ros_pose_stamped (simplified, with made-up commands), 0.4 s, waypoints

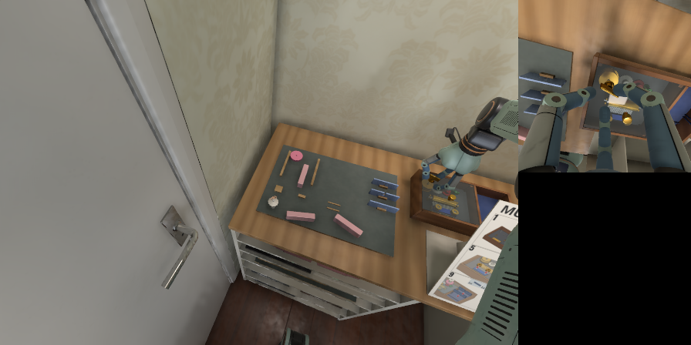R 611 -129 86, 0 0 -100, -26 -96 0, 31, tips 0 -23 147, 24 9 148, -19 12 146. Base. Camera 40 236 699, 54 20 -82, 36 -93 0
pose: {position: {x: 0.6114, y: -0.1294, z: 0.0862}, orientation: {x: -0.991, y: 0.132, z: -0.001, w: 0.002}}
gripper: {position: 0.0314}
thumb: {thumb_x: 0.0000, thumb_y: -0.0230, thumb_z: 0.1467}
index: {index_x: 0.0236, index_y: 0.0095, index_z: 0.1477}
middle: {middle_x: -0.0194, middle_y: 0.0115, middle_z: 0.1464}
base: {forward: 0.0000, left: 0.0000, turn_left: 0.000}

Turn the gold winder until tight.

pose: {position: {x: 0.5944, y: -0.1151, z: 0.0864}, orientation: {x: -0.991, y: 0.133, z: -0.001, w: 0.002}}
gripper: {position: 0.0311}
thumb: {thumb_x: 0.0000, thumb_y: -0.0236, thumb_z: 0.1469}
index: {index_x: 0.0200, index_y: 0.0134, index_z: 0.1470}
base: {forward: 0.0000, left: 0.0001, turn_left: 0.000}
